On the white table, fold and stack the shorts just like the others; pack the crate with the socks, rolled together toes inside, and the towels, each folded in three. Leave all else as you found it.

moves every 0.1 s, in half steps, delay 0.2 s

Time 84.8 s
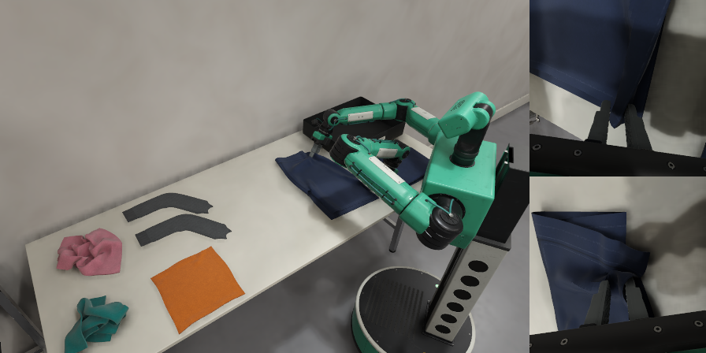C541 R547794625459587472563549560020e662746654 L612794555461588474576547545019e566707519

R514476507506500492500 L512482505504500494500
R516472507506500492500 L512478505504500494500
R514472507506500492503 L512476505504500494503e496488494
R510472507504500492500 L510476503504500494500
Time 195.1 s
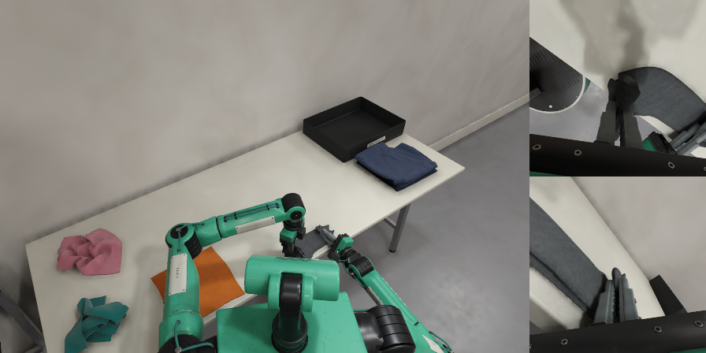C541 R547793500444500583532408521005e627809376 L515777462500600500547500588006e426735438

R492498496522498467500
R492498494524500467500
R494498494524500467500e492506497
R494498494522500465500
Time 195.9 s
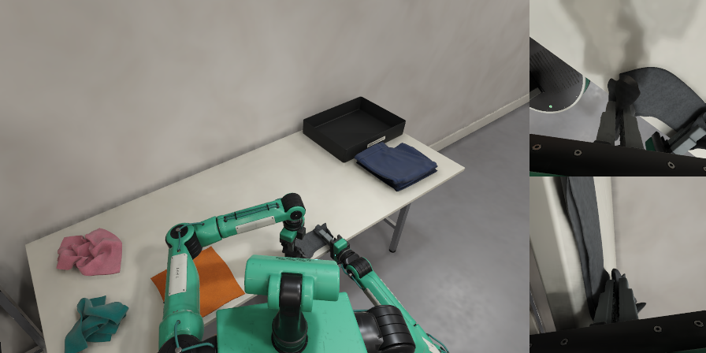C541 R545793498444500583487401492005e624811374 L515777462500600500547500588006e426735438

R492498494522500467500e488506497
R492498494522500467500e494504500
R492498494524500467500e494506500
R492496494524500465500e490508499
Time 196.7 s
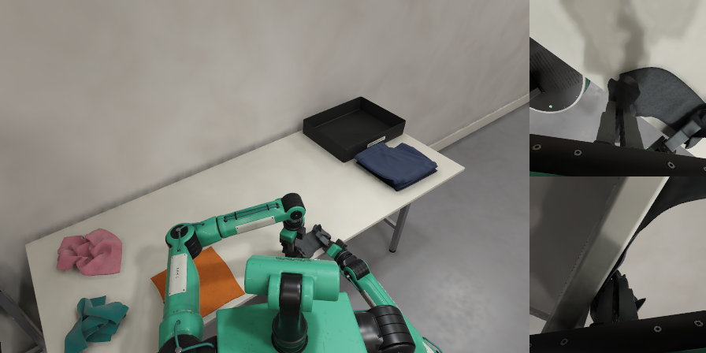C541 R542793497444500583442429461005e621814373 L515777462500600500547500588006e426735438

R494498494522500465500e490506499
R494498494524500465500
R494498496524500467500e494504502
R494498496522500467500e490506499
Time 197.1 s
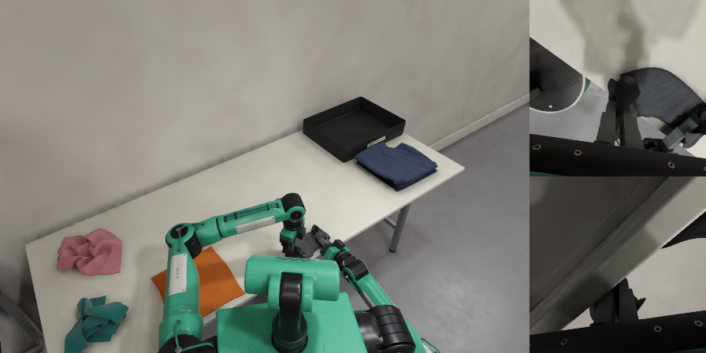C541 R541793496444500583427452451005e620815372 L515777462500600500547500588006e426735438

R494498496522500465500e488506499
R494496494524500465500e494502500
R494498496522498467500e498502502
R494498496522498467500
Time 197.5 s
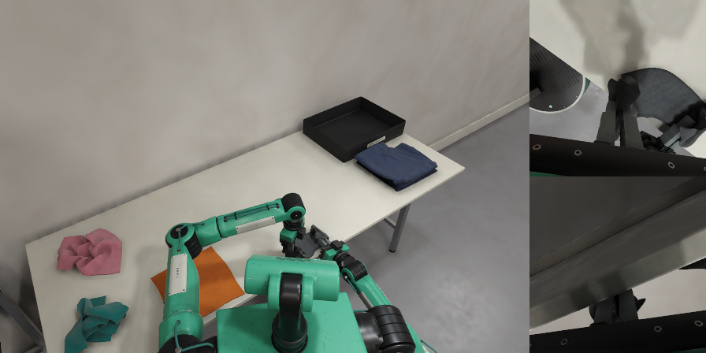C541 R540793495444500583419479445005e618816371 L515777462500600500547500588006e426735438

R496498496522500467500e496502502
R496498496524500465500e488506497
R494498494524500465500
R494496496522500467500e496502502
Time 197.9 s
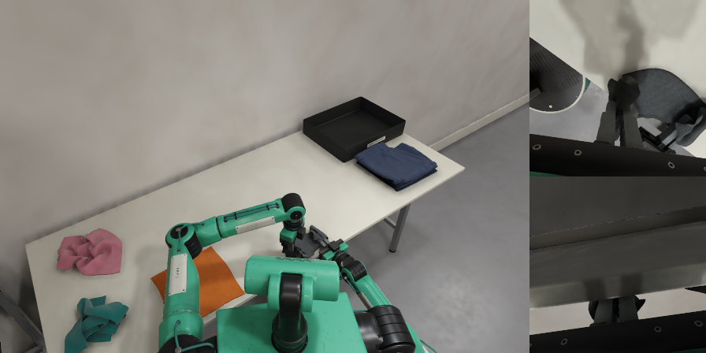C541 R540793495444500583418508444005e617816371 L515777463500600500547500588006e426735438

R494498496520500469500
R496498496513500481500
R498496496506500492500
hold
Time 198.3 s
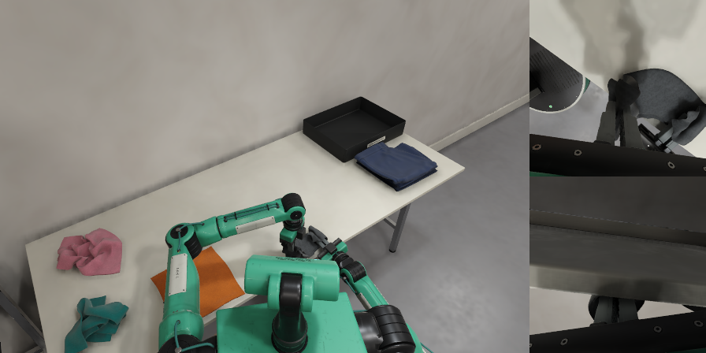C541 R539793494444500583422532447005e616817371 L515777462500600500547500588006e426735438

R498498498
R498498498502500496500e496502502
R496498498509500485500e490506501
R494498496518500473500e486508499
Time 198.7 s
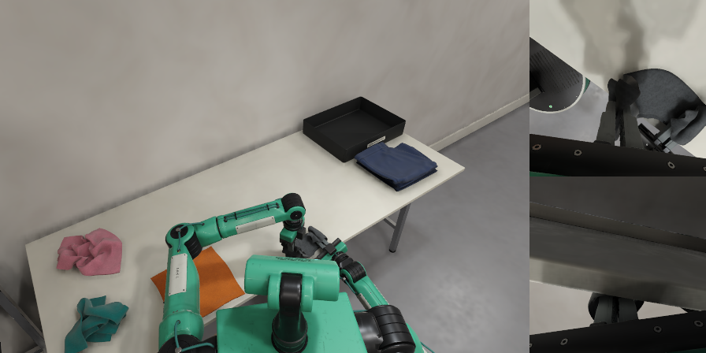C541 R539793494444500583423537448005e617816371 L515777462500600500547500588006e426735438

R494498496522500467500e490506499
R494498494524500467500e494502500
R492498494524500467500e496502502
R492498494522500467500e494502502
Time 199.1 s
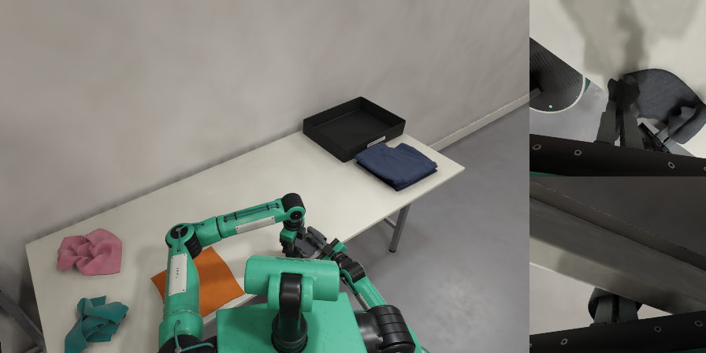C541 R538793493444500583433559455005e615818370 L515777462500600500547500588006e426735438

R492496496522500465500e490504501
R492496496522498465500e490504499
R492498494522498467500e494504500
R494498494522500467500e492504497
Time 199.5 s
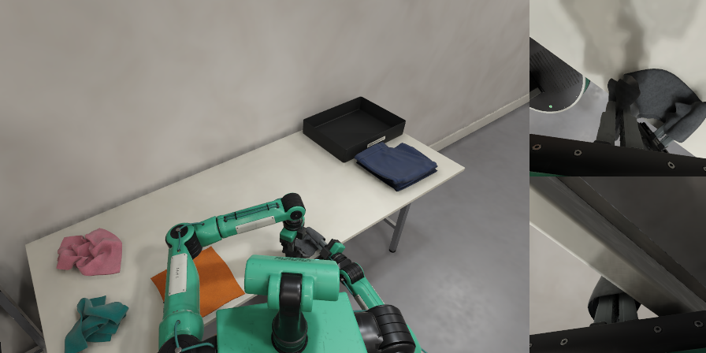C541 R537793493444500583448578465004e614818369 L515777462500600500547500588006e427735438

R494498494524500465500e488506497
R492498494524500465500
R492498494522500467500e492504499
R492498494522500467500e488506499
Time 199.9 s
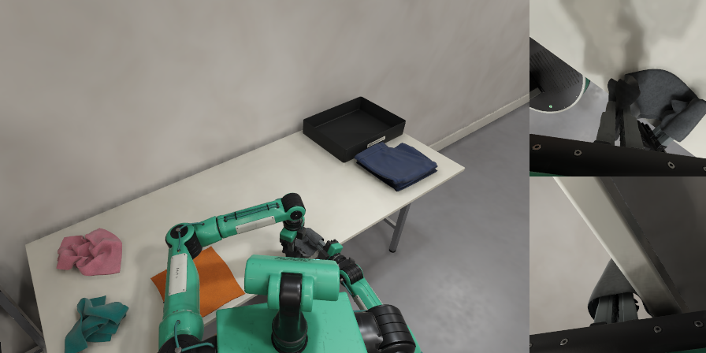C541 R535793492444500583472594481004e611819368 L515777462500600500547500588006e427735438

R492498494522500467500e490506499
R494498494524500465500e494504500
R494498496524500465500e496502502
R494498496522500467500e494502502
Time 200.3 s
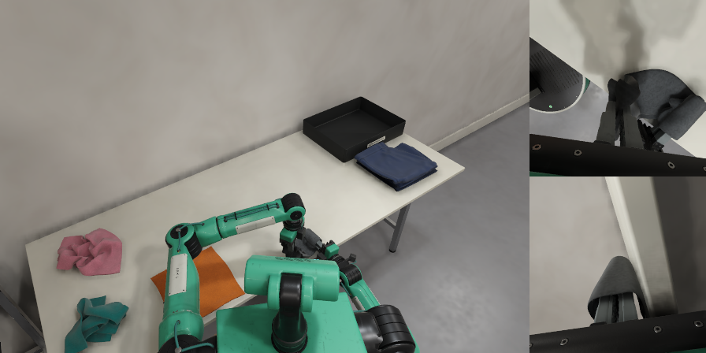C541 R534793491444500583495600497004e610821367 L515777462500600500547500588006e427735438

R492498496522500467500e490504499
R492498494522498465500e488504497
R492498494522498465500e492502499
R494498494522500467500e492504499
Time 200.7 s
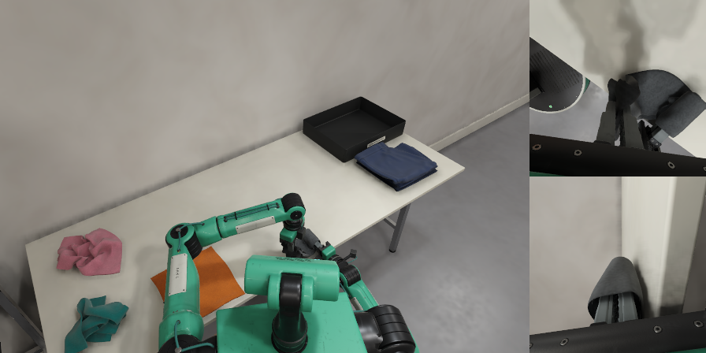C541 R533793490444500583519597513004e608821367 L515777462500600500547500588006e427735438

R494498494524500467500e488506497
R492498494524500467500
R492496496522500465500
R492498496522500465500e506498506
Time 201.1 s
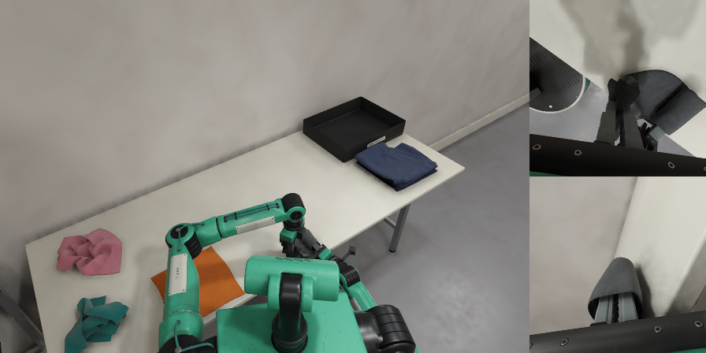C541 R532793489444500583541587529004e606822366 L515777462500600500547500588006e427735438

R492498494522500467500e500500502
R492498494522500467500e504498504
R494496494522500465500e513494509
R494498496524500465500
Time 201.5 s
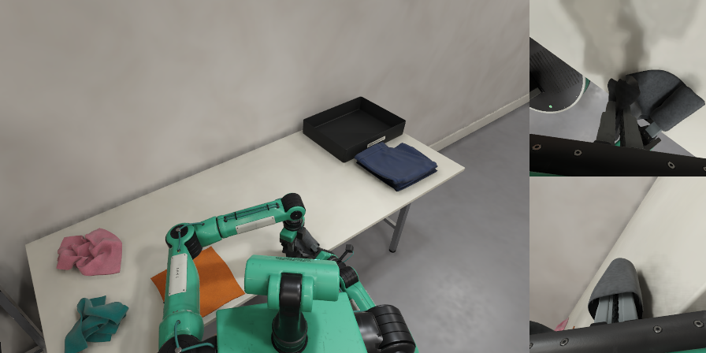C541 R531793489444500583560568541004e607821366 L515777462500600500547500588006e427735438

R494498494524498467500
R492498494522498467500
R492498494522500465500
R494498496522500465500
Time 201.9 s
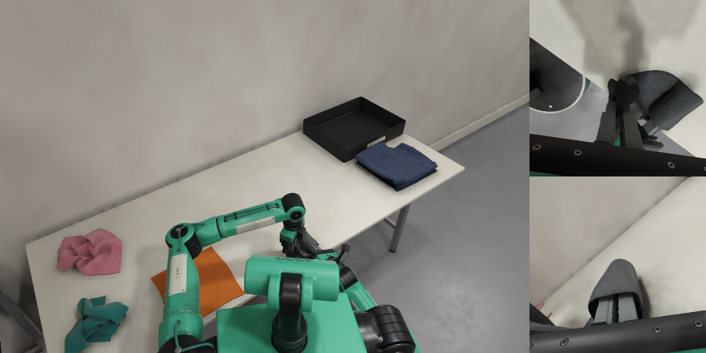C541 R530793488444500583574544551004e612819368 L515777462500600500547500588006e427735438

R494498496522500467500
R494498496522500469500
R496498496515500481500
hold
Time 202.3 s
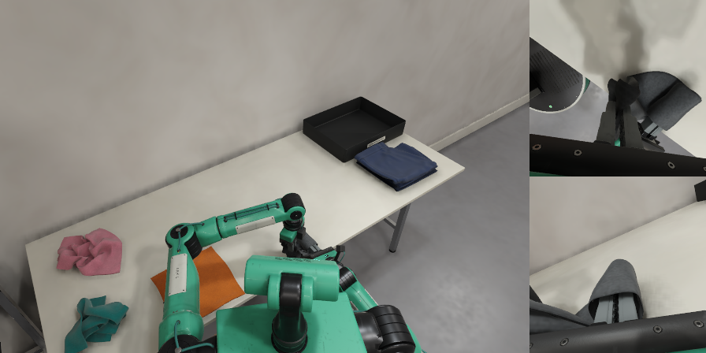C541 R529793487444500583581520555004e614818369 L515777462500600500547500588006e427735438

R500498498500500498500
hold
hold
hold
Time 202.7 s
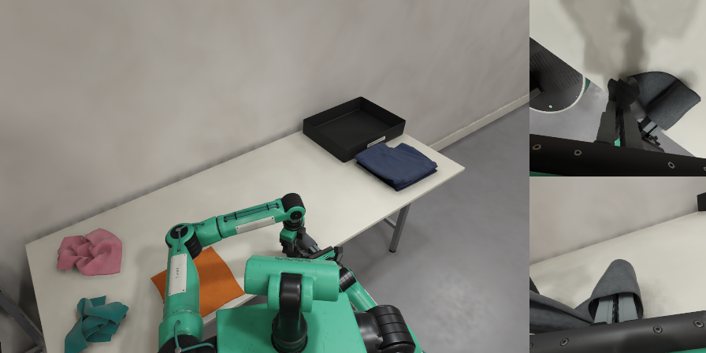C541 R529793487444500583582513556004e614818369 L515777462500600500547500588006e427735438

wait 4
R498498498
R496498498 L500490504500506500500
R496496498500500502500 L503482512500510500500
R496496496 L503478516500512500500
R494498494498500502500 L503478514500512500500
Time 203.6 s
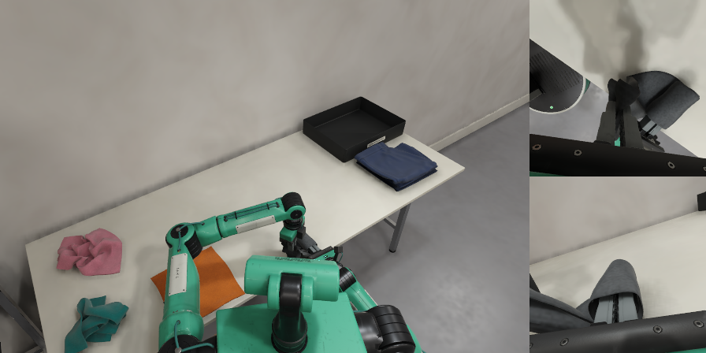C541 R528793487444500583582514556004e613819369 L515775464500600500550500587006e427734438

R492498494 L501480512500512500500
R490496493500500502500 L501482512502514500500
R491496491500500502500 L499486512502514500500
R489498491498500502500 L499488512500512500500
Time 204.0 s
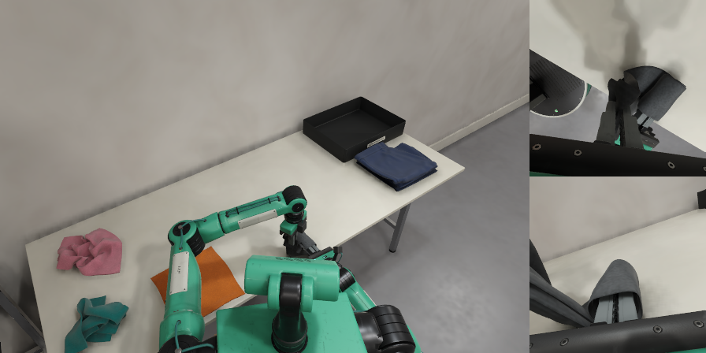C541 R527793486444500583582516555004e612819368 L516771467500600500557500582006e429732438

R489498491498500502500 L499492510500512500500
R489498491 L499494510500512500500
R487498489498500504500 L497496508498514502500
R485498487496500506500 L494496508496514506500
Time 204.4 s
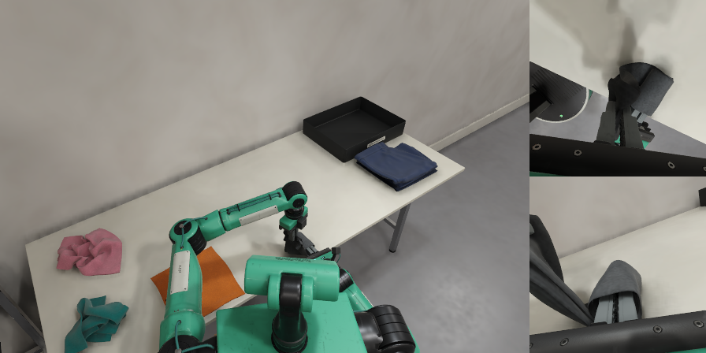C541 R525792485444500583581518555004e609821367 L516770470500600500564500576006e431731439

R481498487496500508500e486506497 L494498506496512508500e514484501
R479498485496500506500e467514486 L494500506494512508500e514476501
R475498482496500506500e457516481 L494498506494514506500e514474501
R475498482496500506500e457516481 L492498505494514506500
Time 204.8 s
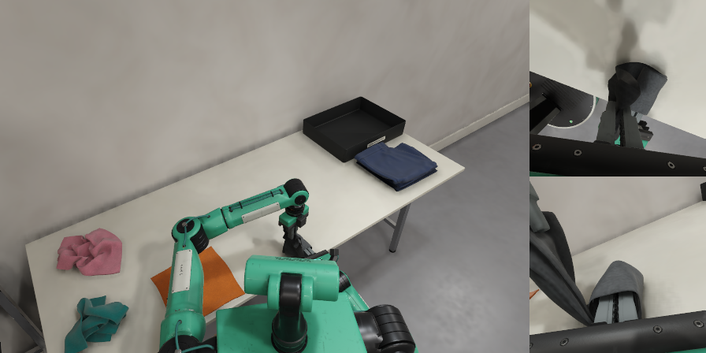C541 R522793483444500583580524555004e604823364 L515770472495600496571506570006e433728439

R475498482496500508500 L494498504496514508500e518476501
R477498483496500508500 L496502502494512508500
R477498483496500506500 L498500500493510510500e520476499
R477498483496500506500 L496502498491506509500
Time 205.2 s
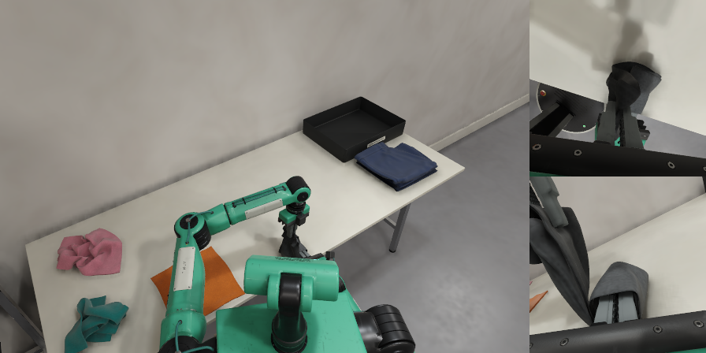C541 R517792479444500583579530554004e596826360 L514770473489599492577513562006e436723439

R475498482496500508500 L498504498491506511500e530480500
R475500482496500508500 L498508496491506511500e532480500
R477498483496500506500 L498506498493504512500e532482500
R477498483496500506500 L498508498491504509500e530490500
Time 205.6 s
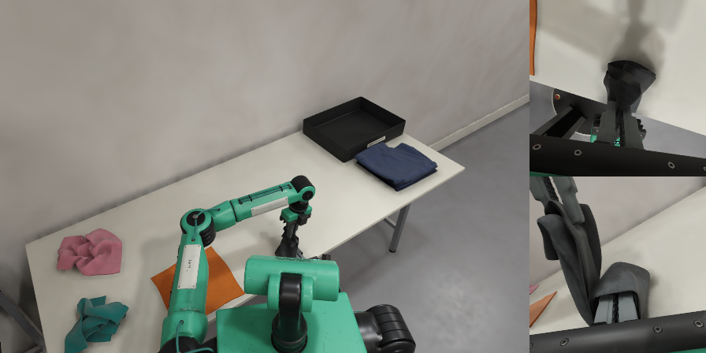C541 R513792476444500583578535553004e591827357 L514771473482598487578522558006e440720439

R479498485496500508500 L496510498491504509500e530492500
R483500487496500508500 L498512498491504511500e534492498
R485498489 L500514498491504511500e536496498
R487498489498500504500e469502486 L502514498491502511500e538500498
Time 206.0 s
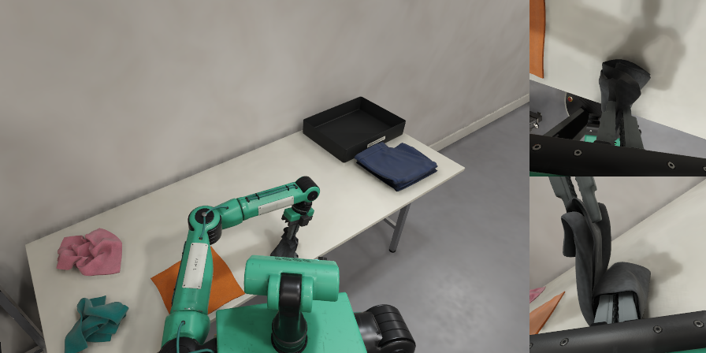C541 R508792473444500583576540551004e583829353 L514774473474595482578532554006e446717439

R487498489498500504500e469502486 L502516502493500512500e540508499
R487498489 L502518500493500512500
R489498491498500502500 L502520500493500512500
R490500493498500504500 L502520500493500512500
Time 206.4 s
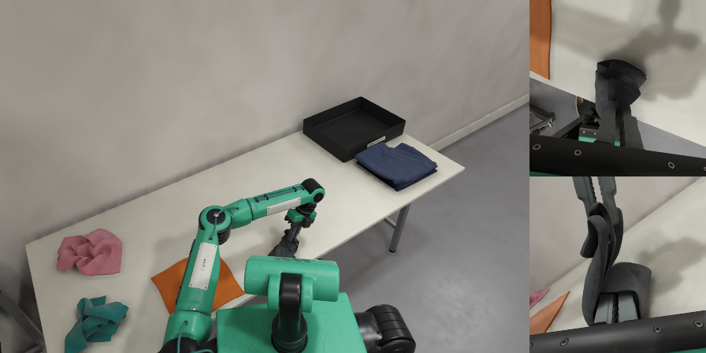C541 R505792471444500583575543551004e576829349 L515778474465590476575543551006e455718438

R492498494498500504500 L502518500493500514500
R494498494 L502516498493500512500
R496498496500500502500 L500510498496500508500
hold
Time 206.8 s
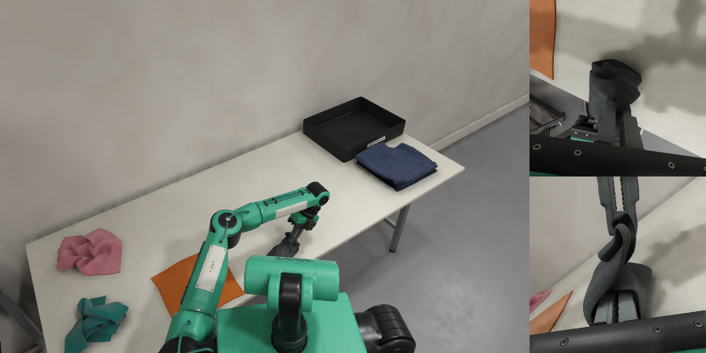C541 R504793470444500583574545550004e574829348 L515782474457586471571552548006e463722438

L498498498500500500500
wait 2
L498504498498500502500
L498512498496500504500
L500516498496500506500
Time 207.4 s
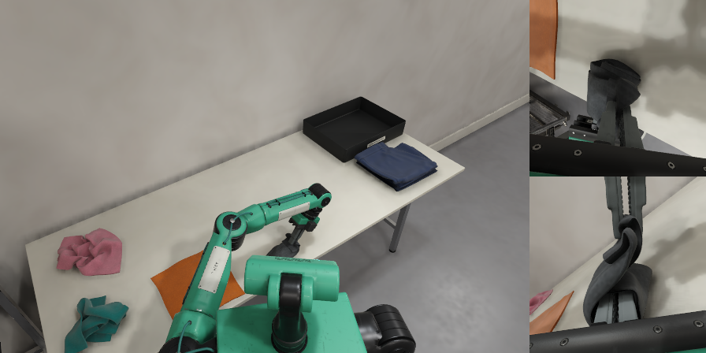C541 R504793470444500583573546550004e574829348 L516783474456585470570553548006e465723438

L500516498498500506500
L500516498498500506500
L498514498496502506500e524512494
L498514498496502506500e527504492
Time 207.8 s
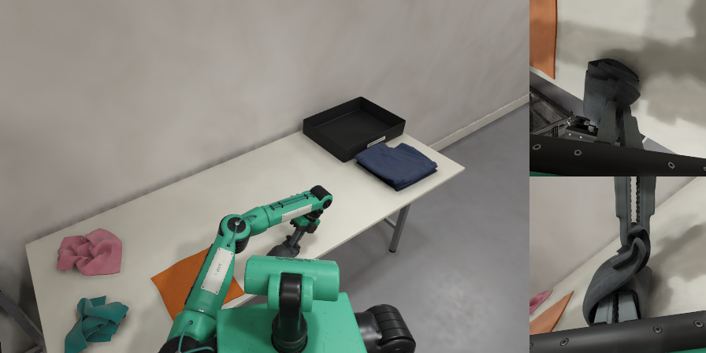C541 R504793470444500583573546550004e574829348 L516786474453582468568557547006e468726437

L498514498498500506500e528504494
L498508498
L498500498500500502500
hold
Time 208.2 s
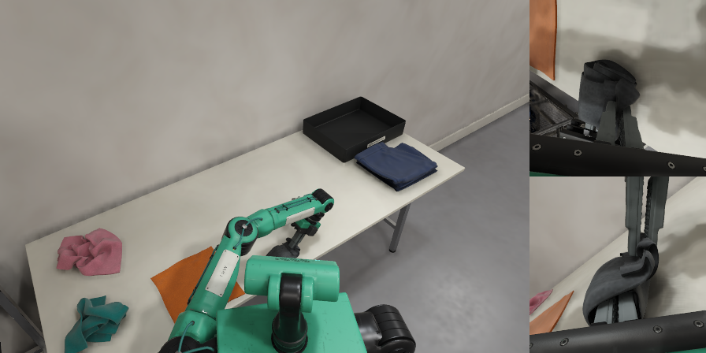C541 R504792470444500583573546550004e574829348 L516790475449579466565561544006e473727436

hold
L500502498500500500504
L502504500500500500515
L504504500
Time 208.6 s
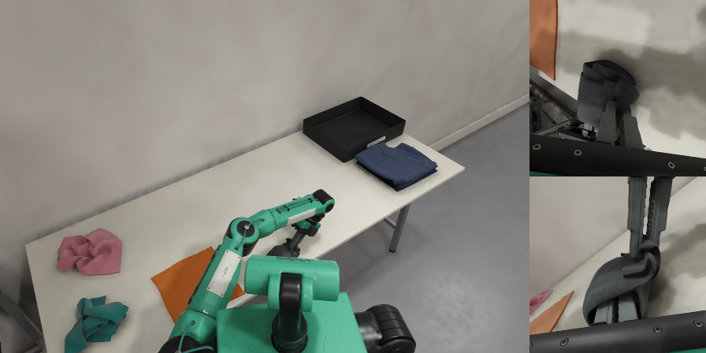C541 R504793470444500583573546550004e574829347 L516790475449579466565562544008e474727435

L504504500500500498500
L506504502502500496500e504512500
Re498502502 L510502505504500494500e500518500
L514502507506500492500e502524500
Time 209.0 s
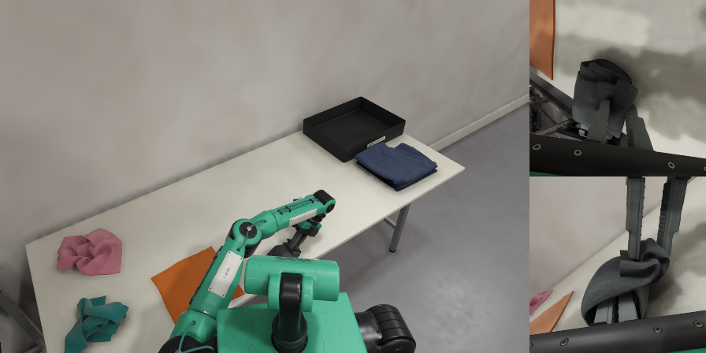C541 R504793470444500583573546550004e574829347 L517791475449579465565561544021e475729435

L513502509506500492500e502526498
L513504509504500492500e506524496
L511502509504500492503e504522496
L514504507507500490500e502522500
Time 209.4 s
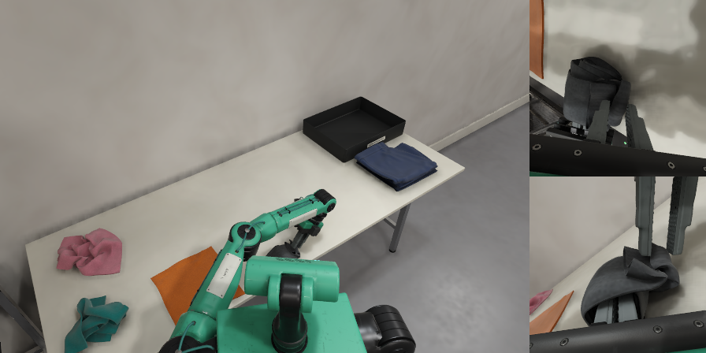C541 R504792470444500583573546550004e574829348 L520792478454583469568556547021e475733435

L511500509507500490500e502518500
L510502507504500492500e502514496
L509500509506500492506
L507494508509500491500
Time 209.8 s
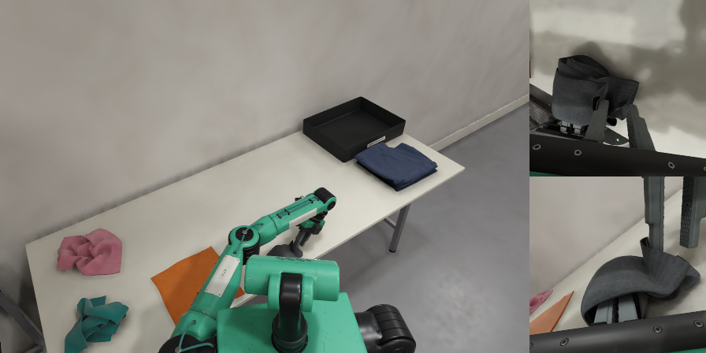C541 R504793470444500583573546550004e574829347 L523793480459587472572550549024e475737435

L505486508509500487507
L503476510511500483500
L501468512511500483507
L501462510511500485500
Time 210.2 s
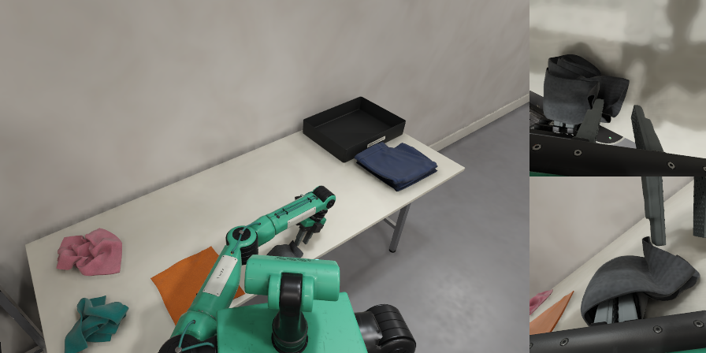C541 R504793470444500583573546550004e574829347 L525792482465590476575543551037e472736436

L501462508511500485509
L496462508513500481500
L490462505513500479508
L482462501513500479500
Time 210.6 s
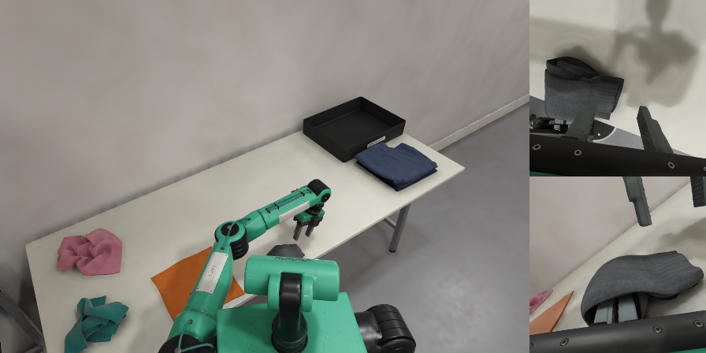C541 R504793470444500583573546550004e574829347 L525785484476596484579529554053e464733438

L478460495513500479508
L471456490515500479500
L469458488513500481500
L478472493509500487500e448492499
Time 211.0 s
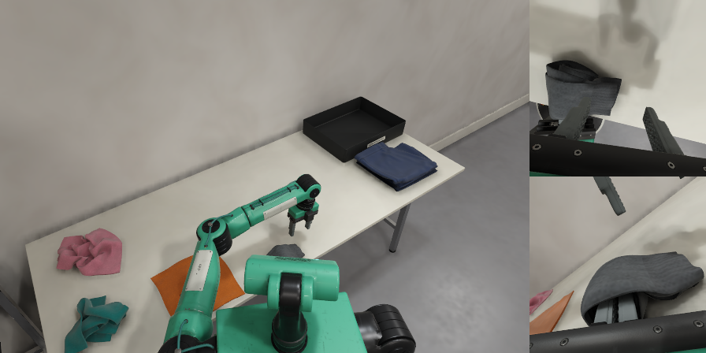C541 R504793470444500583573546550004e574829347 L522776485492600495582509556069e445731440

L492490496
hold
hold
hold
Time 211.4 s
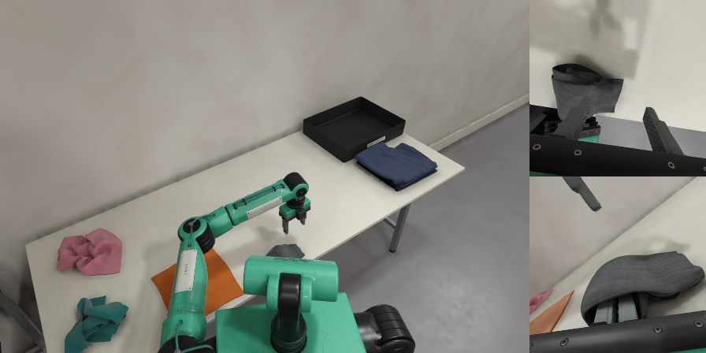C541 R504793470444500583573546550004e574829347 L518772484500600501583499556069e438730439

hold
R500494498491500511500 L496486498498500500505
R500490498485500521500 L494474498498500500509
R500486500482500527500 L492468497498500498500
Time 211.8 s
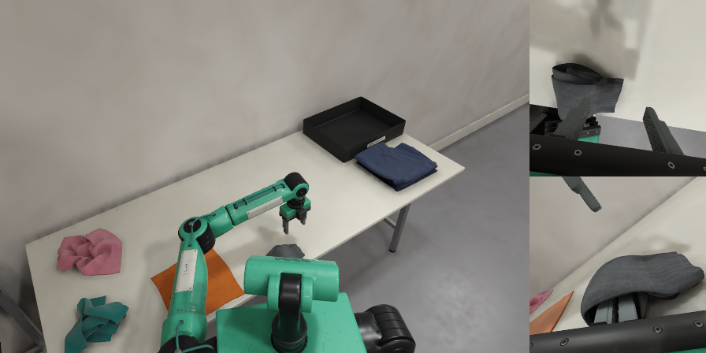C541 R504792470444500583572549549004e573829347 L518771484500600500583500556069e438730439

R502484500482500527500 L492470496498500498504
R502484500482500527500 L490472495
R502482498482500527500 L492474496498500500504
R500482498482502527500 L492474496498500498500
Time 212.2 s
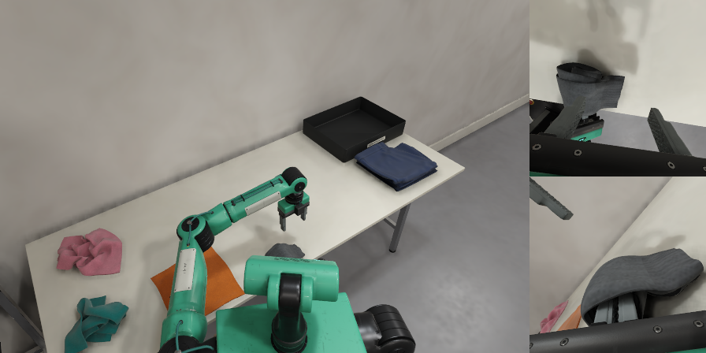C541 R504790471444500583562566543004e569829346 L517766483501600499583500556082e437728439

R500480500480502527500e446494493 L490476495498500498504
R502478500480500527500e448494497 L488478495
R500478500482500527500e456494501 L490482495498500500504
R502480500482500527500e470498504 L492484494498500498500
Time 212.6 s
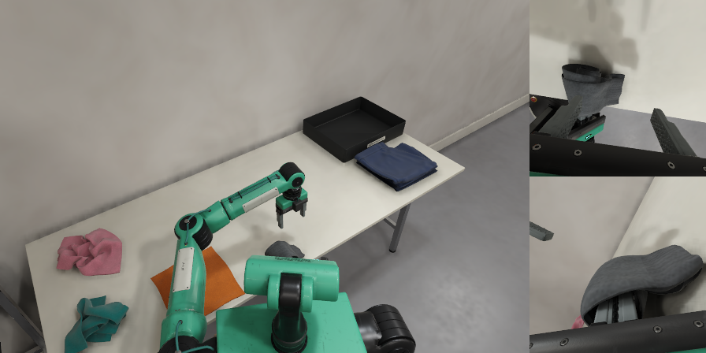C541 R505786471444500583546583531004e558828344 L515760483502600497583500556090e435725439

R502478500482500527500e483500511 L492486494498500498500
R502476498482500527500e491502513 L490488493e490490497
R500478498482502527500e493502514 L490490493498500500500e490484497
R500480498482502527500e495500514 L489490491e488488497
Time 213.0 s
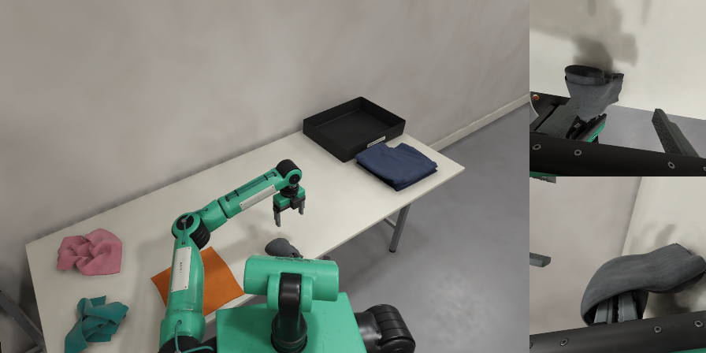C541 R505782471444500583531593521004e554828345 L513758482503600496583500556094e434724439

R502478500482500527500e495500516 L489490491498500498503
R502478500482500527500e495500518 L489490491
R502480500482500527500e497502516 L489492491
R502482500482500527500e497502514 L489492491e488492497
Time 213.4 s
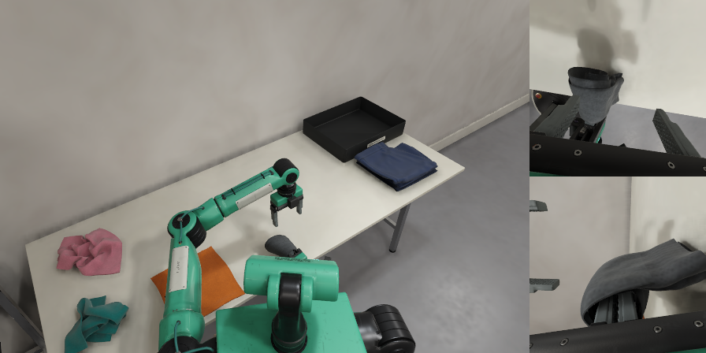C541 R505778471444500583512599508004e552828347 L511756481504600495583500556097e431722439

R502484498482500527500e499502514 L489492491498500500500e486486497
R502484498482500527500e499502514 L487492489
R500486500482500527500e501502514 L487494489
R500490500482500527500e503500512 L487494489
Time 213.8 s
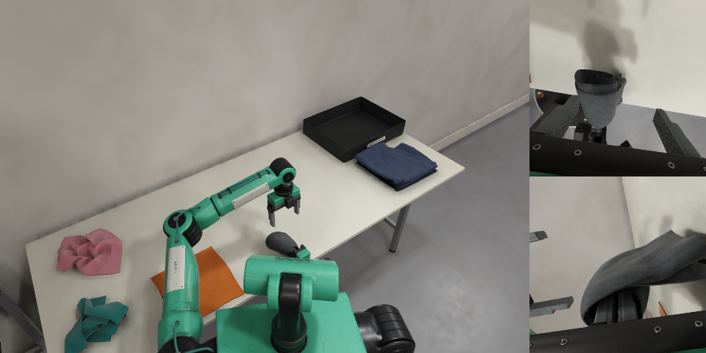C541 R506775471444500583493600495004e552828350 L509755480504600494583500556097e428720438

R502494498482500527500e505502508 L487496489498500498503
R502496498482502527500e504502504 L487496489
R502498500482502525500 L487496489
R500498500489500517500 L491496491
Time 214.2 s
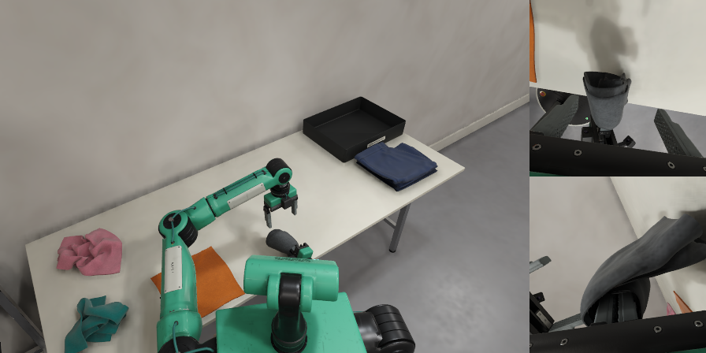C541 R506773472444500583471594480004e553828352 L506754478505600493583500556100e424720437

hold
hold
hold
hold
